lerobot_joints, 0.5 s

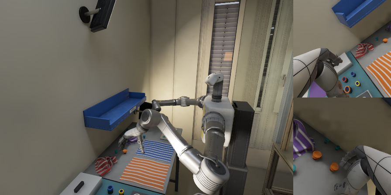R joints 46 61 -44 94 -132 59 -138, 691 -292 81, 8 1 -100, 100 1 8, 49, tips 13 18 134, 25 83 135, 6 83 135, -11 84 131. L joints -1 85 23 133 77 -81 41, 489 465 315, 0 0 -100, -100 0 0, 104, tips 9 10 133, 25 -112 135, 7 -113 135, -11 -113 131. Torso joints 753. Base. Camera 159 1179 831, 31 -91 -28, -95 -32 -1
{"right_j1.pos": 45.9, "right_j2.pos": 60.6, "right_j3.pos": -44.2, "right_j4.pos": 93.6, "right_j5.pos": -132.4, "right_j6.pos": 59.0, "right_j7.pos": -137.8, "right_grip.pos": 47, "right_thumb_x.pos": 13.3, "right_thumb_y.pos": 18.2, "right_thumb_z.pos": 134.0, "right_index_x.pos": 24.8, "right_index_y.pos": 83.4, "right_index_z.pos": 135.2, "right_middle_x.pos": 6.2, "right_middle_y.pos": 83.2, "right_middle_z.pos": 135.3, "right_ring_x.pos": -11.2, "right_ring_y.pos": 83.6, "right_ring_z.pos": 131.5, "left_j1.pos": -0.9, "left_j2.pos": 85.1, "left_j3.pos": 22.7, "left_j4.pos": 132.8, "left_j5.pos": 76.7, "left_j6.pos": -81.4, "left_j7.pos": 41.1, "left_grip.pos": 100, "left_thumb_x.pos": 8.8, "left_thumb_y.pos": 9.9, "left_thumb_z.pos": 133.1, "left_index_x.pos": 24.9, "left_index_y.pos": -112.5, "left_index_z.pos": 134.8, "left_middle_x.pos": 6.5, "left_middle_y.pos": -112.5, "left_middle_z.pos": 135.3, "left_ring_x.pos": -11.4, "left_ring_y.pos": -113.2, "left_ring_z.pos": 131.3, "t1.pos": 753.4, "forward.pos": 0.0, "left.pos": 0.0, "turn_left.pos": 0.0}

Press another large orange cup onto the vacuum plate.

{"right_j1.pos": 48.4, "right_j2.pos": 53.8, "right_j3.pos": -46.3, "right_j4.pos": 83.8, "right_j5.pos": -136.1, "right_j6.pos": 55.1, "right_j7.pos": -139.7, "right_grip.pos": 48, "right_thumb_x.pos": 13.1, "right_thumb_y.pos": 18.0, "right_thumb_z.pos": 134.0, "right_index_x.pos": 25.6, "right_index_y.pos": 83.2, "right_index_z.pos": 135.2, "right_middle_x.pos": 6.4, "right_middle_y.pos": 83.1, "right_middle_z.pos": 135.3, "right_ring_x.pos": -11.1, "right_ring_y.pos": 83.8, "right_ring_z.pos": 131.4, "left_j1.pos": -1.0, "left_j2.pos": 85.0, "left_j3.pos": 22.9, "left_j4.pos": 132.9, "left_j5.pos": 76.8, "left_j6.pos": -81.5, "left_j7.pos": 41.1, "left_grip.pos": 100, "left_thumb_x.pos": 8.8, "left_thumb_y.pos": 9.9, "left_thumb_z.pos": 133.1, "left_index_x.pos": 24.9, "left_index_y.pos": -112.5, "left_index_z.pos": 134.8, "left_middle_x.pos": 6.5, "left_middle_y.pos": -112.5, "left_middle_z.pos": 135.3, "left_ring_x.pos": -11.4, "left_ring_y.pos": -113.2, "left_ring_z.pos": 131.3, "t1.pos": 753.4, "forward.pos": 0.1, "left.pos": 0.1, "turn_left.pos": 0.0}
